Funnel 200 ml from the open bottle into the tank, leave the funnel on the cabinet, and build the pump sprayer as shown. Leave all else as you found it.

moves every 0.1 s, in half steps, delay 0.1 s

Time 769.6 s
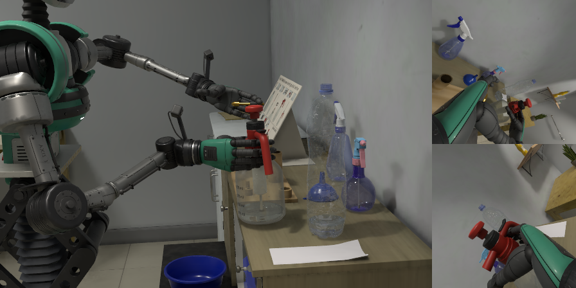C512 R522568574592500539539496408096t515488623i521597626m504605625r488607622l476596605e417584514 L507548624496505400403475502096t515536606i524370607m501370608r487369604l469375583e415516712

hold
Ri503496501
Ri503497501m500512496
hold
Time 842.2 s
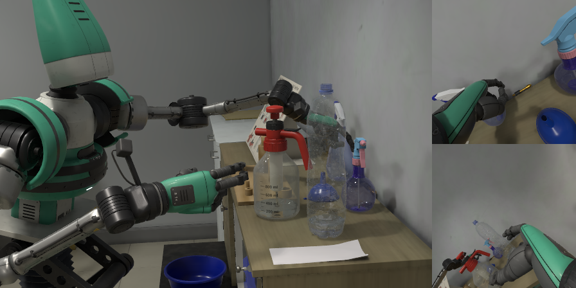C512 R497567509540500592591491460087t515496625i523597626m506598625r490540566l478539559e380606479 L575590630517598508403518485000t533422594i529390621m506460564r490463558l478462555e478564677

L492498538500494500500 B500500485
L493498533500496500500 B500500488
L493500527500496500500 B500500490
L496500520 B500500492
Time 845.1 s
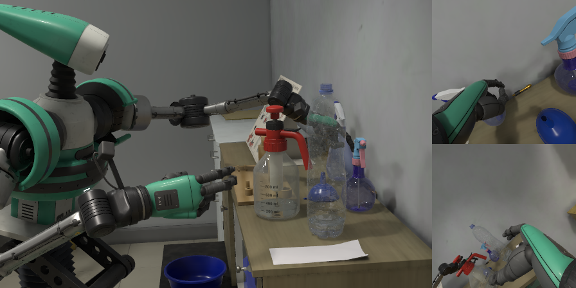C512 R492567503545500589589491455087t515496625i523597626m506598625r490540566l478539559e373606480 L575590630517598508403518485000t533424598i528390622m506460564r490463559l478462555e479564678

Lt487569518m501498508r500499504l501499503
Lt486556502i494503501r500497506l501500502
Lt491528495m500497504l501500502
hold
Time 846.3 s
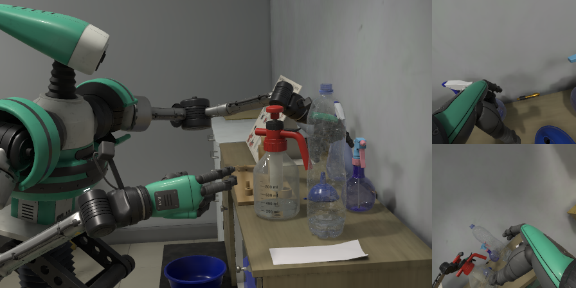C512 R493567503545500589589491455087t515496625i523597626m506598625r490540566l478539559e373606480 L578588631524597501410523462072t515512623i515394624m506456574r490459566l479461559e481566676

L512492501483466488500
L514492502483466488500
L514494502483466488500
L514500500483466488500
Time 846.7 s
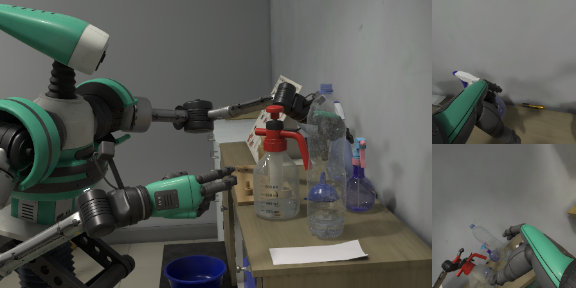C512 R492567503545500589589491455087t515496625i523597626m506598625r490540566l478539559e373606480 L582586631535594496427524436072t515512623i515394624m506456574r490459566l479461559e483567671

L514506498483466488500e511502473
L517508496483466488500
L517510494484466486500
L517512494483468488500
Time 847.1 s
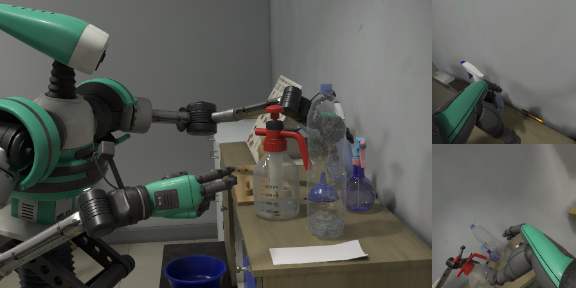C512 R492567503545500589589491455087t515496625i523597626m506598625r490540566l478539559e373606480 L585587631544590495448521418072t515512623i515394624m506456574r490459566l479461559e486568666

L517512494483468488500
L517512496483466488500
L517516494483466488500
L517522492483466488500
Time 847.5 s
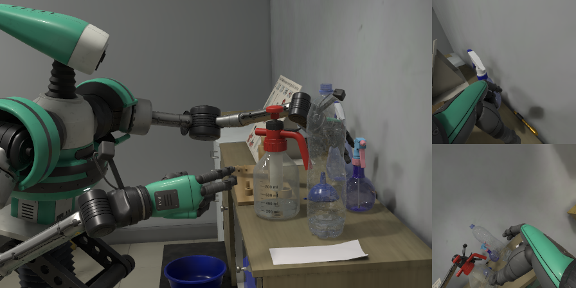C512 R493567503545500589589491455087t515496625i523597626m506598625r490540566l478539559e373606480 L589589630553584496471514406072t515512623i515395624m506456574r490459566l479461559e488570657

L520532488485466488500
L520544488485470488500
L518548488487474488500
L513544491491480493500
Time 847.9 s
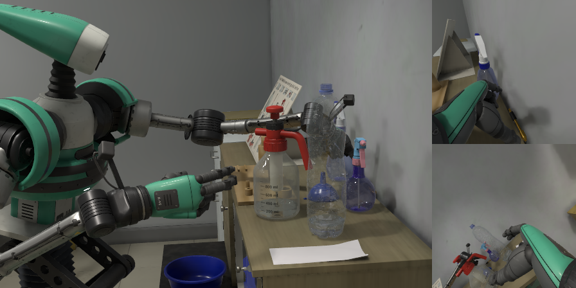C512 R492567503545500589589491455087t515496625i523597626m506598625r490540566l478539559e373606480 L593596628561579500494505400072t515512623i515395624m506456574r490459566l479461559e491571646

L511536491495488495500
L511532495
L511530495498498498500
L510530497
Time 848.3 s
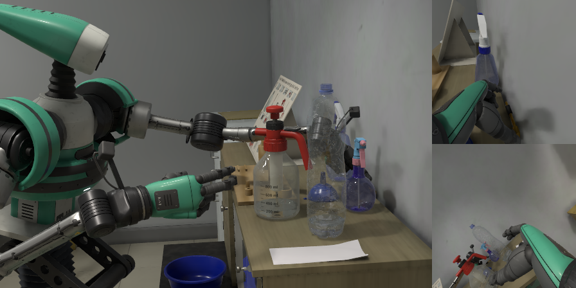C512 R492567503545500589589491455087t515496625i523597626m506598625r490540566l478539559e373606480 L596604626564577503505500400072t515512623i515395624m506456574r490459566l479461559e491572638

L508528497500500500500
L504518498
hold
hold
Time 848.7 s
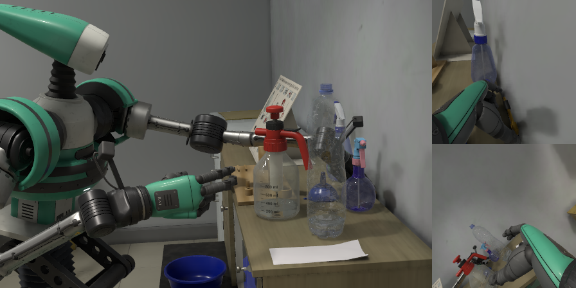C512 R493567503545500589589491455087t515496625i523597626m506598625r490540566l478539559e373606480 L598610626564577503505500400072t515512623i515395624m506456574r490459566l479461559e491573634

L500498500
hold
hold
L504506498
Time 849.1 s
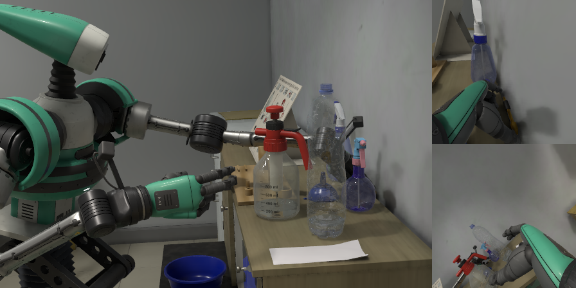C512 R492567503545500589589491455087t515496625i523597626m506598625r490540566l478539559e373606480 L598610626564577503505500400072t515512623i515395624m506456574r490459566l479461559e491573633

L508510497
L508512497
L504512498
L504512500
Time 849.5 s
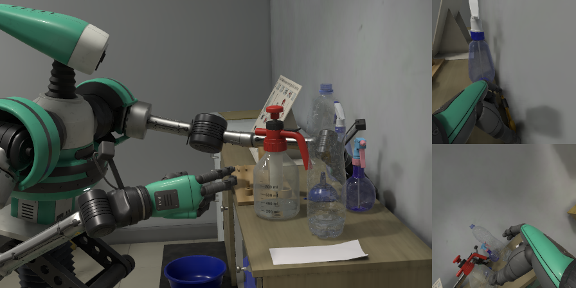C512 R493567503545500589589491455087t515496625i523597626m506598625r490540566l478539559e373606480 L600612625564577503505500400072t515512623i515395624m506456574r490459566l479461559e491572630

L504512502
hold
hold
hold
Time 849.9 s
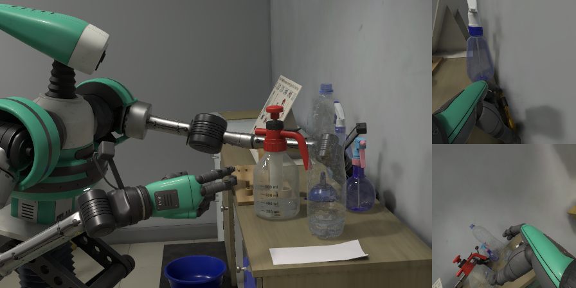C512 R493567503545500589589491455087t515496625i523597626m506598625r490540566l478539559e373606480 L600614625564577503505500400072t515512623i515395624m506456574r490459566l479461559e491571627

hold
L500500500t500490501i500504501
hold
Lt500491501i500504501
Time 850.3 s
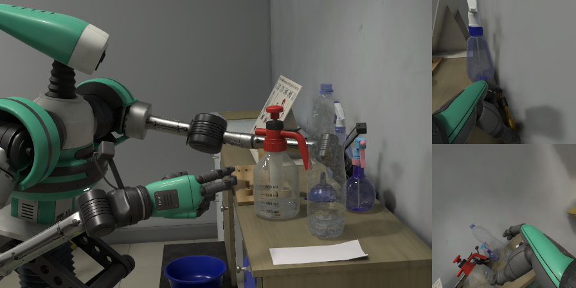C512 R492567503545500589589491455087t515496625i523597626m506598625r490540566l478539559e373606480 L600614625564577503505500400066t515508624i515397624m506456574r490459566l479461559e491571627

Lt500493501i500507501
Lt500495501
Lt500491501i500510502m500500498r500500498l500500499
Lt500487502i500512503m500500497r500500497l501500497
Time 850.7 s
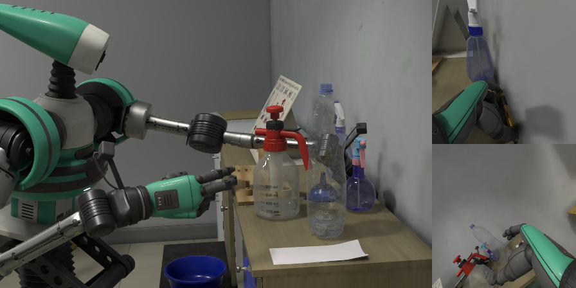C512 R492567503545500589589491455087t515496625i523597626m506598625r490540566l478539559e373606480 L600614625564577503505500400061t515504624i515400625m506456574r490459566l479461559e491571627

Lm500500497
Lt500486501i500513502m500500497r500500497
Lt500487501m500500497r500500497l501500497
Lm500500497
